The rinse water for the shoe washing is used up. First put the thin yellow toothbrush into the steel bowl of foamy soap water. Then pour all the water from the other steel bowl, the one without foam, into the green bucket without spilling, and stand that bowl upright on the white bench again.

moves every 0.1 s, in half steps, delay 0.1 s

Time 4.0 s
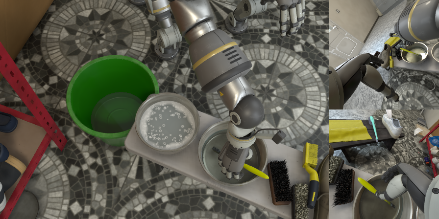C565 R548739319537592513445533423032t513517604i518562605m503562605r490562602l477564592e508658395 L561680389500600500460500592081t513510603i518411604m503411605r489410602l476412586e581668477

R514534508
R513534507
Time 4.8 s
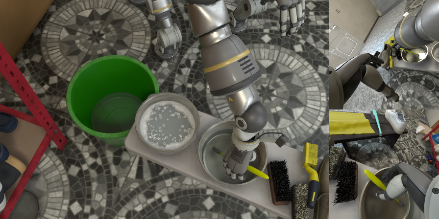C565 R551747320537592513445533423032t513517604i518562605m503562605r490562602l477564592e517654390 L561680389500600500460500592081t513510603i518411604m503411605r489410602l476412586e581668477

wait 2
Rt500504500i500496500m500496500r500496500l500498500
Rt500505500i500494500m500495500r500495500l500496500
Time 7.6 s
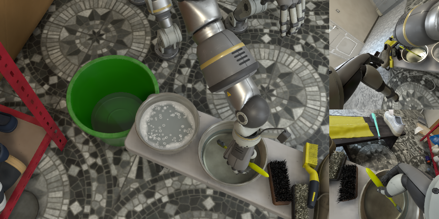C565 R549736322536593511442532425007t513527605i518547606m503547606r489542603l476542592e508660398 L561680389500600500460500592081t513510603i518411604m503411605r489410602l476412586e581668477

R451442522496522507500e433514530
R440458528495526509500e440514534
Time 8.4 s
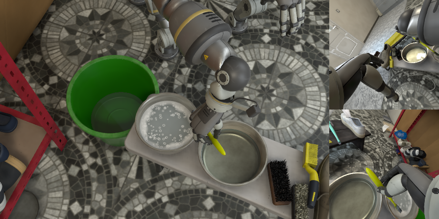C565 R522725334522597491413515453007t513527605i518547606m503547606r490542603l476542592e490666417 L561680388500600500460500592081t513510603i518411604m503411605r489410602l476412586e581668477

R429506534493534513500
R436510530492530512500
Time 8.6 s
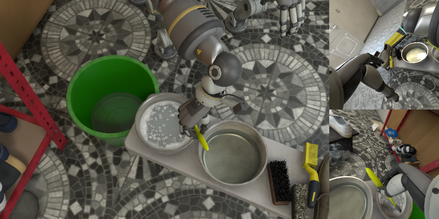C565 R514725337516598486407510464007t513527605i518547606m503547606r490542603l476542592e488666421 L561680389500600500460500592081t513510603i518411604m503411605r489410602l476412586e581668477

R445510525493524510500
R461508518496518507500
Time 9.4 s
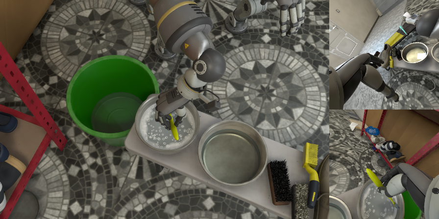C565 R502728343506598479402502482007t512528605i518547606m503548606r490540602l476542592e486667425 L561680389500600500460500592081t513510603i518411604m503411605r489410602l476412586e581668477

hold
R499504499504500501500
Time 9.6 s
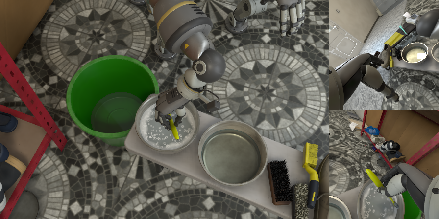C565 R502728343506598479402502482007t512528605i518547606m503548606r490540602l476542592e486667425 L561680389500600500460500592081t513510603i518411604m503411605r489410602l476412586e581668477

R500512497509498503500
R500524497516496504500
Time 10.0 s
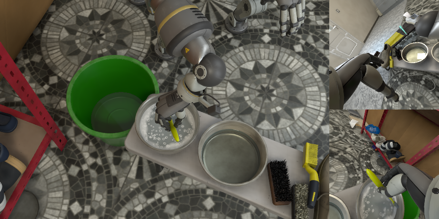C565 R501732342503599490402501480007t512528605i518547606m503548606r490540602l476542592e489666420 L561680389500600500460500592081t513510603i518411604m503411605r489410602l476412586e581668477

R500546497513498504500
R500548500
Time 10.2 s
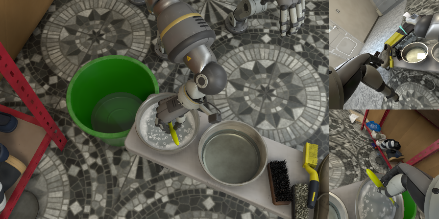C565 R501737342501600495402500479007t512528605i518547606m504548606r490540602l476542592e491666417 L561680389500600500460500592081t513510603i518411604m503411605r489410602l476412586e581668477

R500544500
R500536500
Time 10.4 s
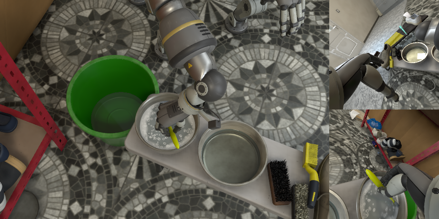C565 R501742342501600496402500479007t512528605i518546606m504548606r490541602l476542592e493666415 L561680389500600500460500592081t513510603i518411604m503411605r489410602l476412586e581668477

R500528500
R500520500
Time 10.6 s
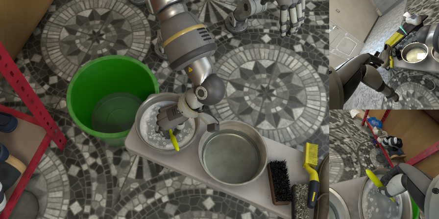C565 R501745342501600496402500479007t512528605i518546606m504548606r490541602l476542592e495666414 L561680389500600500460500592081t513510603i518411604m503411605r489410602l476412586e581668477

R500512500t502513496
hold
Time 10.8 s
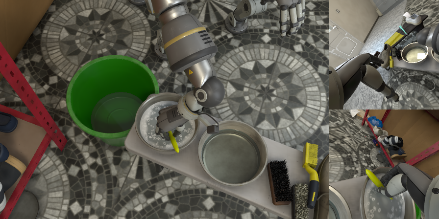C565 R501747342501600496402500479007t512528605i518546606m504548606r490541602l476542592e495665413 L561680389500600500460500592081t513510603i518411604m503411605r489410602l476412586e581668477

hold
hold
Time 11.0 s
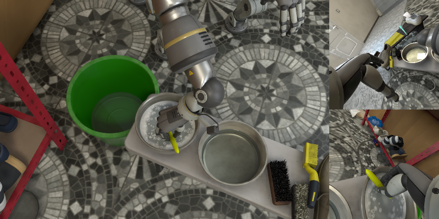C565 R501747342501600496402500479007t512528605i518547606m504548606r490541602l476542592e496665413 L561680389500600500460500592081t513510603i518411604m503411605r489410602l476412586e581668477

Rt501507498i500495498m500498499
R500498500t499500500i500499500m500500501
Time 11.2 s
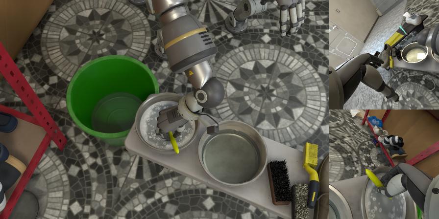C565 R501747342501600496402500479007t512527605i518547606m504548606r490541602l476542592e495665413 L561680389500600500460500592081t513510603i518411604m503411605r489410602l476412586e581668477

Rt500499500i500501500m500501500r500501500l500501500
R500496500
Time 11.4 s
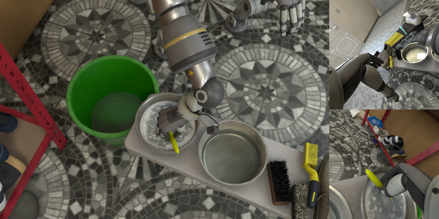C565 R501747342501600496402500479009t512526605i518547606m504549606r490541602l476542592e495665413 L561680389500600500460500592081t513510603i518411604m503411605r489410602l476412586e581668477

R500490500t500500499i500501499m500501499r500502500l500502500
R499482501500498500500t500499500i500502500m500502500r500502500l500502500
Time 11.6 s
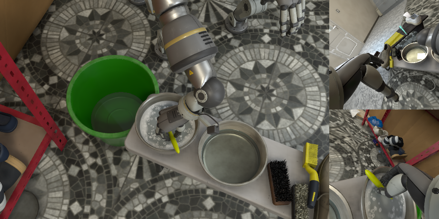C565 R501746342501600496402500479011t512525605i518548606m504549606r490542602l476543592e495666414 L561680389500600500460500592081t513510603i518411604m503411605r489410602l476412586e581668477

R501472501t500495500i500506500m500505500r500506500l500505500
R506464503500496503500t500493500i500510500m500508500r500510500l500511500
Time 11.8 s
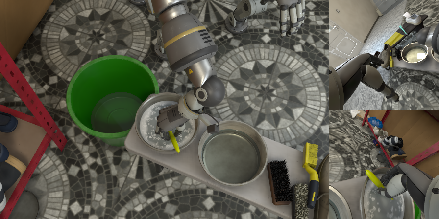C565 R501744342501600496402500478012t512525605i518549606m504550606r490543602l476544592e494666415 L561680389500600500460500592081t513510603i518411604m503411605r489410602l476412586e581668477

R516462504499490504500t501491500i500512500m500510500r500513500l500514500e481502515
R523466508497484506500m500509500r500515500l500516500
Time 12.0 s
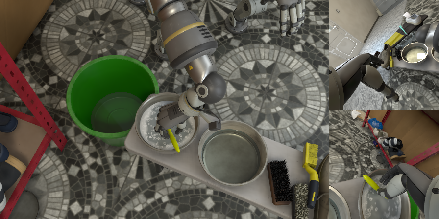C565 R503739343500600495403499475025t512519605i518557606m504557606r490551602l476553592e492666417 L561680389500600500460500592081t513510603i518411604m503411605r489410602l476412586e581668477

R534476508494476506500r500510500
R547488509493470507500t500499500r500507500l501507499
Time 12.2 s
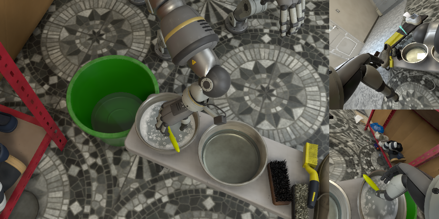C565 R506736343498600493406496467033t513516605i518562606m504562606r490560602l476562592e491666419 L561680389500600500460500592081t513510603i518411604m503411605r489410602l476412586e581668477

R551498510495468509500i500501499
R554502510493466510500t500501500
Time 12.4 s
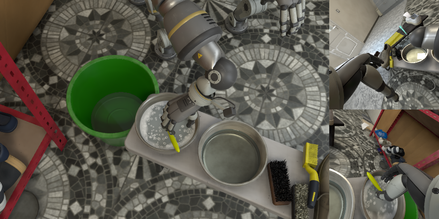C565 R510735344496600491409493458034t513516605i518562606m504563606r490562602l477564592e491667420 L561680389500600500460500592081t513510603i518411604m503411605r489410602l476412586e581668477

R555504511493464510500
R555506511493464510500
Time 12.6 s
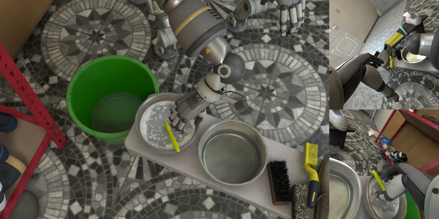C565 R518736346493599487418487444034t513516605i518562605m504563606r490563602l477565591e492667421 L561680389500600500460500592081t513510603i518411604m503411605r489410602l476412586e581668477

R554506510493464510500
R553506511493464510500
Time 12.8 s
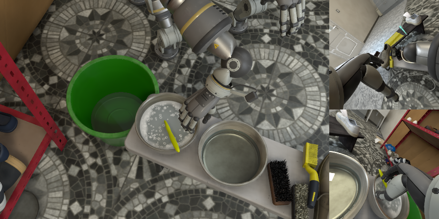C565 R524736347491598484427483434033t513517605i518562605m504563606r490563602l477565591e493667422 L561680388500600500460500592081t513510603i518411604m503411605r489410602l476412586e581668477

R553506511493466510500
R555506511493466510500e506498494
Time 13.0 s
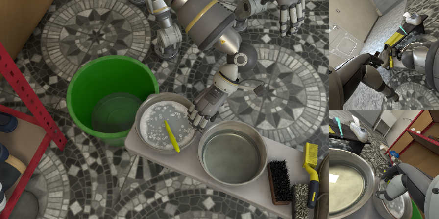C565 R528737347490598481434479428033t513517605i518562605m504563606r490563602l477565591e494667422 L561680389500600500460500592081t513510603i518411604m503411605r489410602l476412586e581668477

R555506511493464510500
R553504509493464510500
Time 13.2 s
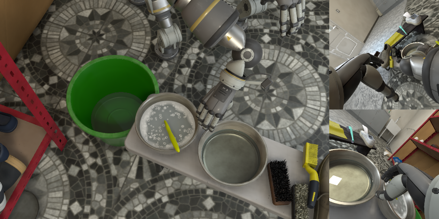C565 R535737349489596476448474419033t513517605i518562605m504563606r490563602l477565591e494667421 L561680388500600500460500592081t513510603i518411604m503411605r489410602l476412586e581668477

R551506510493466510500
R551506510495468509500
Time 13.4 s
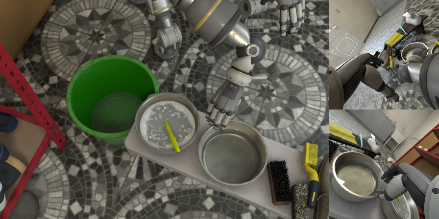C565 R541738350488595472460470413033t513517605i518562605m504563606r490563602l477565591e496667421 L561680389500600500460500592081t513510603i518411604m503411605r489410602l476412586e581668477

R543504510496472507500
R534502508494476506500
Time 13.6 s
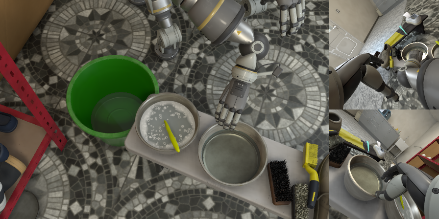C565 R545739350488595470469468411033t513517605i518562605m504563606r490563602l477565591e497667420 L561680389500600500460500592081t513510603i518411604m503411605r489410602l476412586e581668477

R521502504496484504500
R514502502499490501500
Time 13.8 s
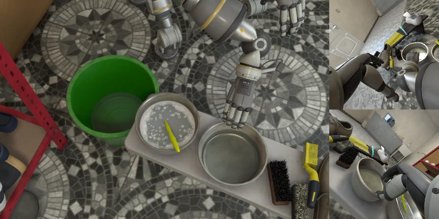C565 R548739351489594467478465409033t513517605i518562605m504563606r490563602l477565591e497667420 L561680389500600500460500592081t513510603i518411604m503411605r489410602l476412586e581668477

hold
hold
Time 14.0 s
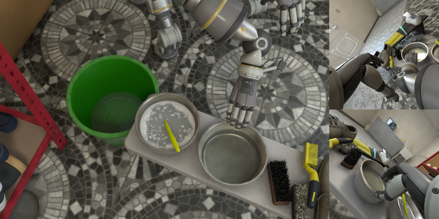C565 R549739351489594466479465409033t513517605i518562605m504563606r490563602l477565591e497667420 L561680389500600500460500592081t513510603i518411604m503411605r489410602l476412586e581668477

R500500500
hold
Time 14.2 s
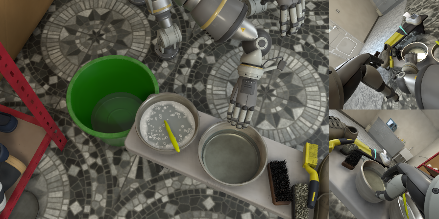C565 R549739351489594467479465409033t513517605i518562605m504563606r490563602l477565591e497667420 L561680389500600500460500592081t513510603i518411604m503411605r489410602l476412586e581668477

hold
R500508500
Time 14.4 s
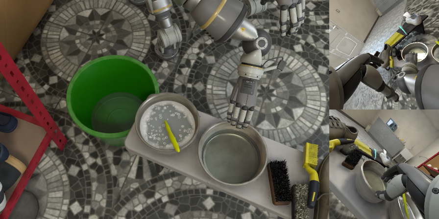C565 R549739351489594467479465409033t513517605i518562605m504563606r490563602l477565591e497667420 L561680389500600500460500592081t513510603i518411604m503411605r489410602l476412586e581668477

R500518500
R500532500
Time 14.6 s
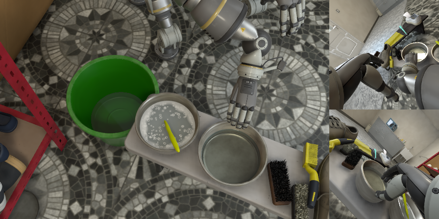C565 R549740351490594467479465409033t513517605i518562605m504563606r490563602l477565591e498667420 L561680389500600500460500592081t513510603i518411604m503411605r489410602l476412586e581668477

R500544500
R500550500
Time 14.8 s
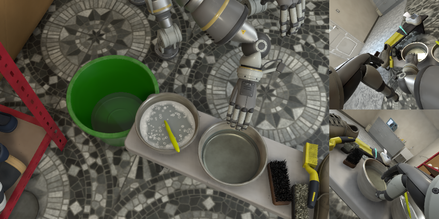C565 R549744351489594467479465409033t513517605i518562605m504563606r490563602l477565591e501667419 L561680389500600500460500592081t513510603i518411604m503411605r489410602l476412586e581668477

R500550500
R500544500
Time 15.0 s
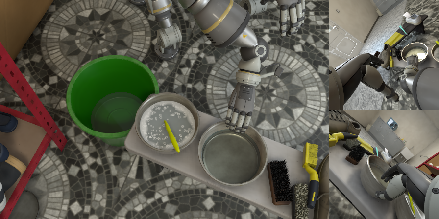C565 R549751351489594466479465409033t513517605i518562605m504563606r490563602l477565591e506667418 L561680389500600500460500592081t513510603i518411604m503411605r489410602l476412586e581668477

R500534500
R500522500
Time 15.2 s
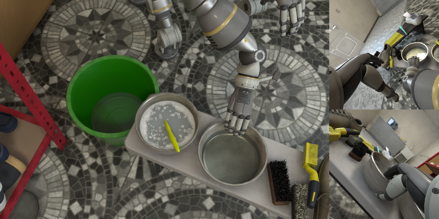C565 R549754351489594466479465409033t513517605i518562605m504563606r490563602l477565591e510666416 L561680389500600500460500592081t513510603i518411604m503411605r489410602l476412586e581668477

R500514500
hold
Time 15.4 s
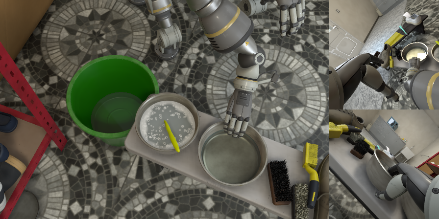C565 R549756351489594466479465409033t513517605i518562605m504563606r490563602l477565591e513666415 L561680389500600500460500592081t513510603i518411604m503411605r489410602l476412586e581668477

hold
R501500501
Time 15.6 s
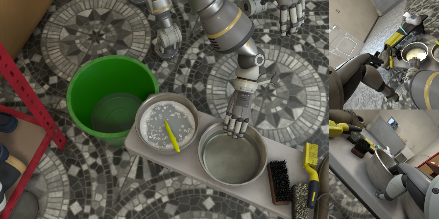C565 R549757351490594466479465409033t513517605i518562605m504563606r490563602l477565591e513665415 L561680389500600500460500592081t513510603i518411604m503411605r489410602l476412586e581668477

hold
Rt500502500i500499500m499497499r500499500l500497500
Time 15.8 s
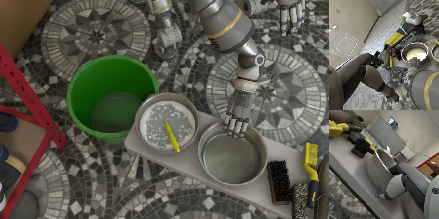C565 R549757351489594467479465409033t513517605i518562605m504563606r490563602l477565591e513665415 L561680389500600500460500592081t513510603i518411604m503411605r489410602l476412586e581668477

Rt500506500i500496500m499494499r500495500l500494500
hold
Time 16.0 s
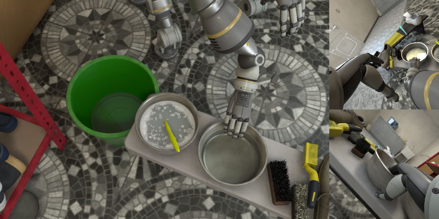C565 R549757351489594467479465409032t513517605i518562605m503561605r490562602l477563591e513665415 L561680389500600500460500592081t513510603i518411604m503411605r489410602l476412586e581668477

Rt500505500i500496500m500495500r500495500l500495500
Rt500505500i500496500m500496500r500495500l500495500
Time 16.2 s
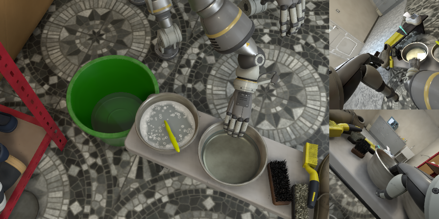C565 R549757351489594467479465409023t513522605i518559605m503557605r490558602l477559591e513665415 L561680389500600500460500592081t513510603i518411604m503411605r489410602l476412586e581668477

Ri500496500m500496500r500495500l500501500
Rt500504500i500496500m500495500r500495500l500501500
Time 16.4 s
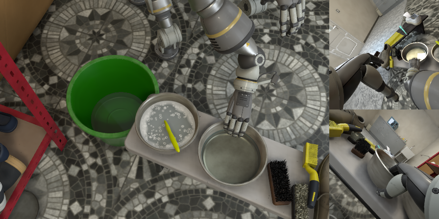C565 R549757351489594467479465409018t513525605i518556605m503554605r490555602l477558591e513665415 L561680389500600500460500592081t513510603i518411604m503411605r489410602l476412586e581668477

Rt500505500i500496500m500496500r500495500
Rt500505500i500496500m500496500r500495500
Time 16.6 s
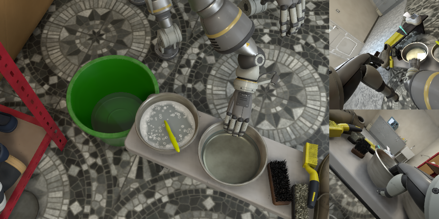C565 R549757351489594467479465409013t513527605i518554605m503552605r490552602l477559591e513665415 L561680389500600500460500592081t513510603i518411604m503411605r489410602l476412586e581668477

R500500500t500505500i500496500r499500500
Rt500505500i500495500m501500500r500501500
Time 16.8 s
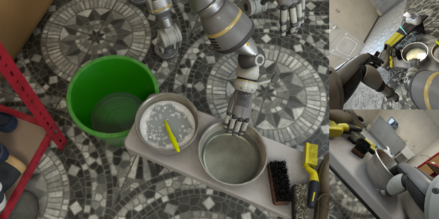C565 R549756351489594466479465409010t513529605i518552605m503551605r490551603l477559591e513665415 L561680389500600500460500592081t513510603i518411604m503411605r489410602l476412586e581668477

Rt499505500i500495500
Rt499505500i499500500m500501500
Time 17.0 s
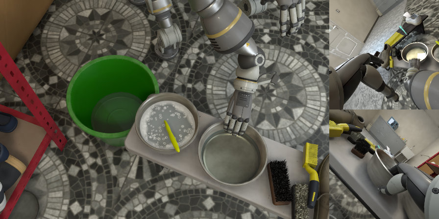C565 R549757351489594466479465409006t513532605i518551606m503551605r489552603l477559591e513665415 L561680389500600500460500592081t513510603i518411604m503411605r489410602l476412586e581668477

Rt500505500
Rt500505500i500501499
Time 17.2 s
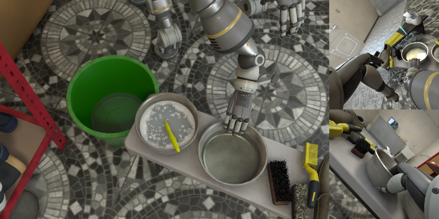C565 R549757351489594467479465409004t512535605i518551606m503552605r490553603l477559591e513665415 L561680389500600500460500592081t513510603i518411604m503411605r489410602l476412586e581668477

Rt501507499i500495499m500498500r500499499
Rt502520491i500487496m500494498r500497499l500499500
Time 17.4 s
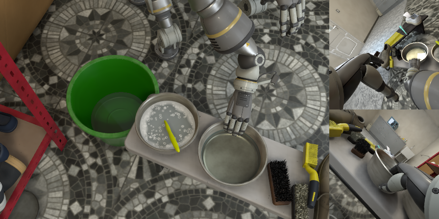C565 R549757351489594467479465409002t512537605i518551605m503552606r490553602l477559591e513665415 L561680389500600500460500592081t513510603i518411604m503411605r489410602l476412586e581668477

Rt505535478i499477491m501488495r500495498l500498500
Rt507542470i498473487m501485494r500494498
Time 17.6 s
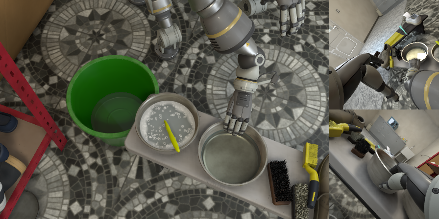C565 R549757351489594467479465409000t513539605i518550606m503551605r490552602l477559591e513665415 L561680389500600500460500592081t513510603i518411604m503411605r489410602l476412586e581668477

Rl500498500
Rl500498500e498498487
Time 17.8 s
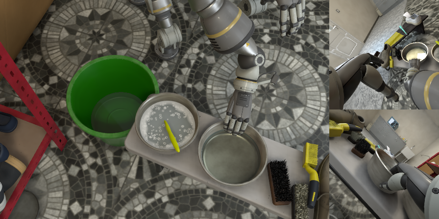C565 R549757351489594467480465409000t513540604i518549606m504549606r489551602l477558591e513665415 L561680389500600500460500592081t513510603i518411604m503411605r489410602l476412586e581668477

Rm500487493l500498500
Rl500498500e497496480
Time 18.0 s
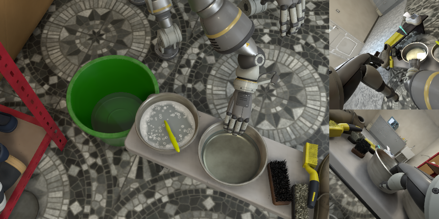C565 R549757351489594467480465408000t513540604i518549606m504549606r489551602l477558591e513665414 L561680388500600500460500592081t513510603i518411604m503411605r489410602l476412586e581668477

Re497494477
hold
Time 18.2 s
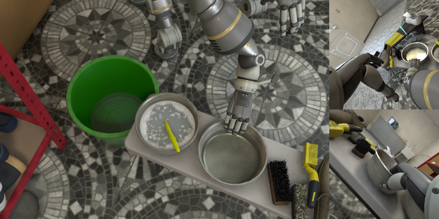C565 R549757351490594467480465408000t513539605i518549606m502549606r489551602l477557591e512664411 L561680389500600500460500592081t513510603i518411604m503411605r489410602l476412586e581668477

R499498499499500501500
R499494499e494498492
